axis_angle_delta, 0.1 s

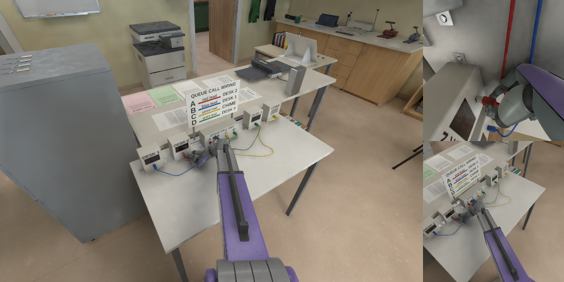R 713 -222 45, 72 69 2, -4 7 -100, 0, tips 13 40 121, 16 62 122, 7 33 70, -8 29 64, -17 31 56. Base. Camera 23 119 829, 60 -45 -66, -60 -80 0

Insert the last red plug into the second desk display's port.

position: 0.5 0.0 0.0; gripper: 0.1; thumb: 0.4 1.6 -0.8; index: 0.3 -2.0 -0.6; middle: 0.0 0.0 0.0; ring: 0.0 0.0 0.0; little: 0.0 0.0 0.1
base: 0.0 0.0 0.0
